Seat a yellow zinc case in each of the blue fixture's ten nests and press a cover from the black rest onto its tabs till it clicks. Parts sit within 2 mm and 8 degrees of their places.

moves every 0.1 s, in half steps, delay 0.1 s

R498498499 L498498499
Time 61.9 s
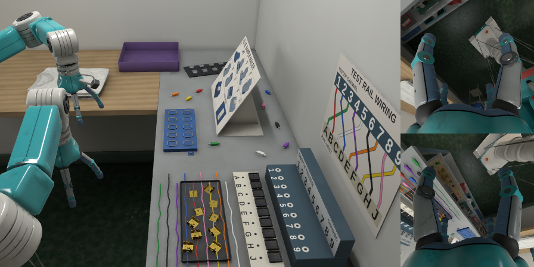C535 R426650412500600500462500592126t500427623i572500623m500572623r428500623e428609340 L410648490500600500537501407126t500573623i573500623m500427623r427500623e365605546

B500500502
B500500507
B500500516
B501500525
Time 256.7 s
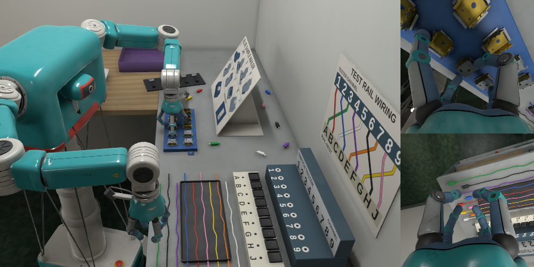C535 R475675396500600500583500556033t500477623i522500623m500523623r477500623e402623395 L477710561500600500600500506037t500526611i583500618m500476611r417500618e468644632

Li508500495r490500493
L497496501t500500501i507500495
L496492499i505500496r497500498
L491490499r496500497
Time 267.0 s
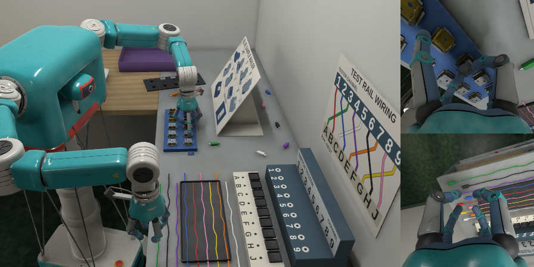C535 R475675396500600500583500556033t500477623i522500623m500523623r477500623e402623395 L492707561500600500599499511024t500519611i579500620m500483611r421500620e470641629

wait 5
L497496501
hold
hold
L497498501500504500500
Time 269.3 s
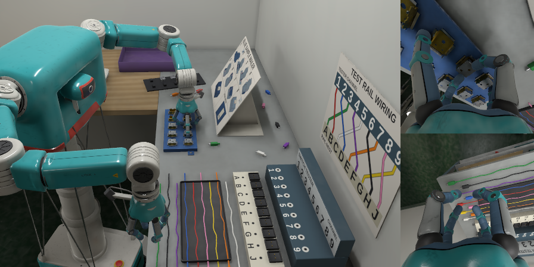C535 R475675396500600500583500556033t500477623i522500623m500523623r477500623e402623395 L492710562501600500600499506024t500520611i579500620m500483611r421500620e469643629

Lt500503500m500497500
Lt500504500m500495500
Lt500506500i504500498m500492500r495500497
Lt500504500i509500494r490500494
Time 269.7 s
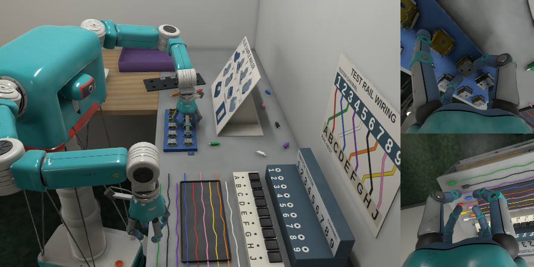C535 R475675396500600500583500556033t500477623i522500623m500523623r477500623e402623395 L492710562500600500600499506033t500524611i580500620m500478611r420500620e469643629

Li513500491r487500492
Lr490500493
Li508500494r493500494
L500494500i505500496r496500496
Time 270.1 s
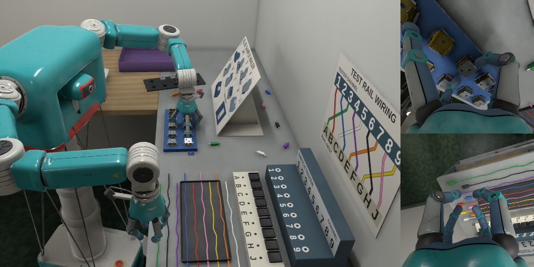C535 R475675396500600500583500556033t500477623i522500623m500523623r477500623e402623395 L492710562501600500600499506040t500527611i593500611m500474611r408500612e469643629

L502490501
L512488503
L528492505500502500500
L533498505r497500497
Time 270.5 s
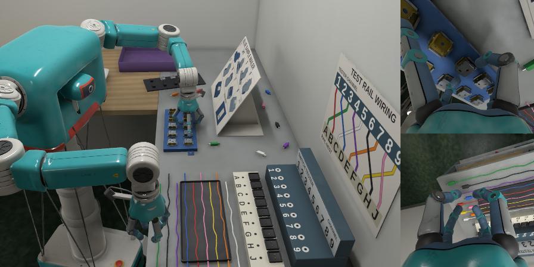C535 R475675396500600500583500556033t500477623i522500623m500523623r477500623e402623395 L495708562500600500600500506040t500527611i596500609m500474611r408500612e470642629

L522504503499502502500
L512512501
L504522501
L499524502
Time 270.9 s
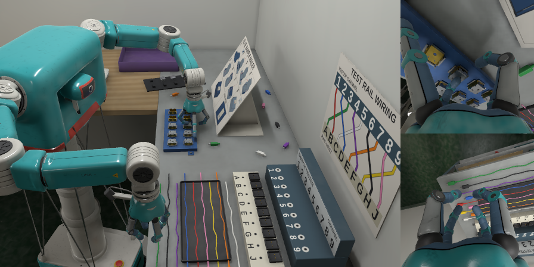C535 R475675396500600500583500556033t500477623i522500623m500523623r477500623e402623395 L499710562499600500600501505039t500527611i596500609m500474609r409500613e470643628

Lm500498504
Lm500497506
Lm500496507
Lm500496508
L501510503t500499500m500496506r495500496
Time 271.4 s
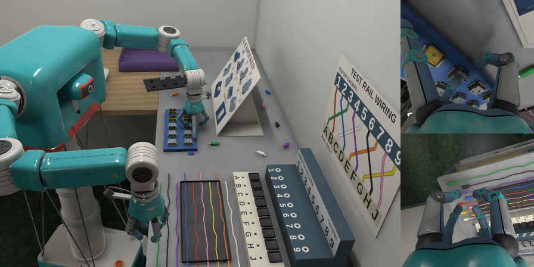C535 R474675396500600500583500556033t500477623i522500623m500523623r477500623e402623395 L498711562499600499600501505038t500527611i596500609m500475606r409500613e470644628

L501502503t500496499i499500501m500500503r496500497
L501496503t500495498i496500503m500501502r500500499
L501488503i494500505m500502501r504500503
L497482505t500498499i495500504m500503500r505500504
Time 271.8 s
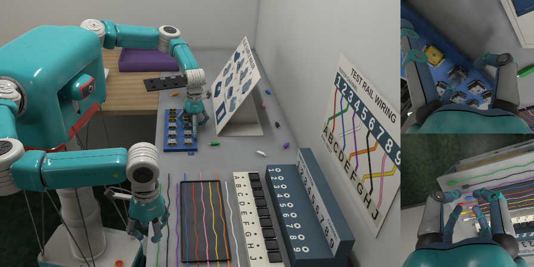C535 R475675396500600500583500556033t500477623i522500623m500523623r477500623e402623395 L499710563499600500600501505034t500523610i593500611m500475609r407500612e470643628

L493476510t500499500i495500504r505500504
L488478528501508498500t500503502i505500495m500499502r494500495
L477486555501520498500r493500494e480474554
L466494583500530500500i506500495m500498502
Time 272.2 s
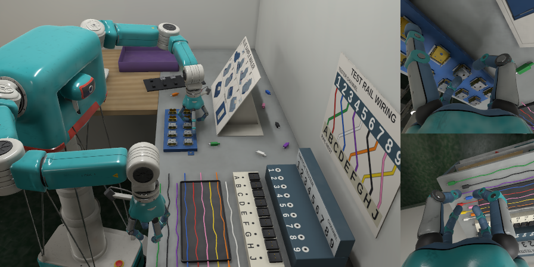C535 R475675396500600500583500556033t500477623i522500623m500523623r477500623e402623395 L497706567500600500600500500033t500523610i592500612m500477610r408500612e468639635

L457496603500534500500
L453496616500536500500
L453496620500538500500
L451498622500540500500
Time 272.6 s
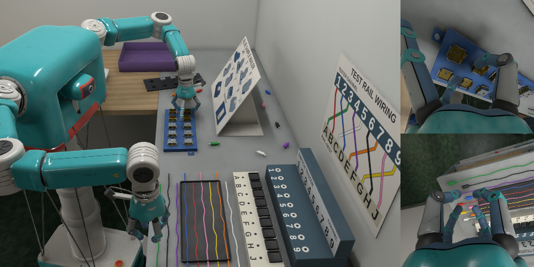C535 R475675396500600500583500556033t500477623i522500623m500523623r477500623e402623395 L488706590500600500597500474036t500525611i596500608m500476611r404500608e454632656

L450498621500542500500
L450498621502542501500
L451498622502542501500
L453498620500542500500
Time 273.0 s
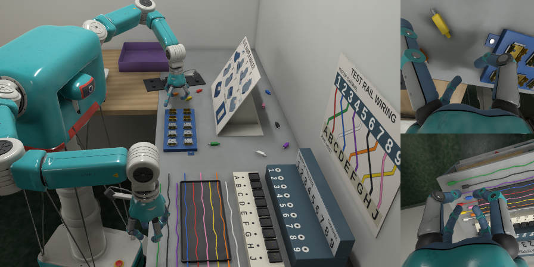C535 R475675396500600500583500556033t500477623i522500623m500523623r477500623e402623395 L476706617500600500584500445036t500525611i596500609m500476611r404500608e433620670

L453498620500542500500
L451498622500542500500
L451498622500540500500
L454498618500538500500
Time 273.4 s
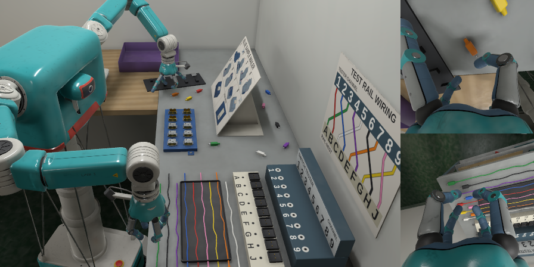C535 R475675396500600500583500556033t500477623i522500623m500523623r477500623e402623395 L465706644500600500562500422036t500525611i596500609m500476611r404500608e414606674

L457498613500538500500
L462502600502534501500
L468506580503528499500
L479510553501520498500
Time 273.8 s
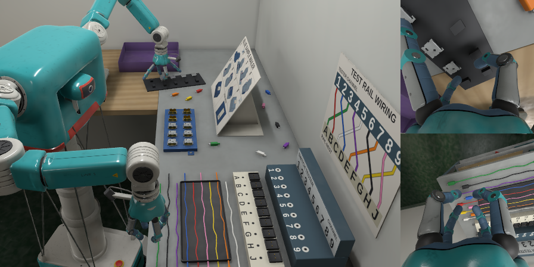C535 R475675396500600500583500556033t500477623i522500623m500523623r477500623e402623395 L456706667500600500540500408036t500525611i596500609m500476611r404500608e406599672

L490514525
L496512507
hold
L498500499
